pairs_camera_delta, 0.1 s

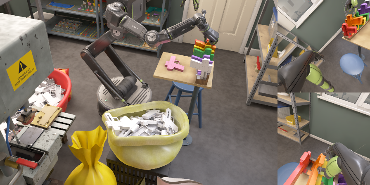R 470 -328 1619, 4 48 88, 96 22 -17, 24, tips 15 20 124, 16 74 125, 6 45 63, -10 43 56, -22 42 51. L 384 -654 1891, -5 76 65, -88 -34 34, 96, tips 15 12 123, 21 -106 124, 4 -106 125, -13 -107 122, -28 -104 102. Base. Camera 975, 4 -76 -65

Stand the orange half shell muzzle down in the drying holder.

R: position x=+1 y=-1 z=+5 rotation rx=-1.1 ry=-0.2 rz=+0.2 grip=-15 thumb thumb_x=+2 thumb_y=+25 thumb_z=-6 index index_x=+3 index_y=-24 index_z=-6 middle middle_x=+0 middle_y=+0 middle_z=+0 ring ring_x=+0 ring_y=+0 ring_z=+0 little little_x=+0 little_y=+0 little_z=+0 | L: position x=+0 y=+0 z=+0 rotation rx=+0.1 ry=+0.0 rz=+0.0 | base forward=+0 left=+0 turn_left=+0.0
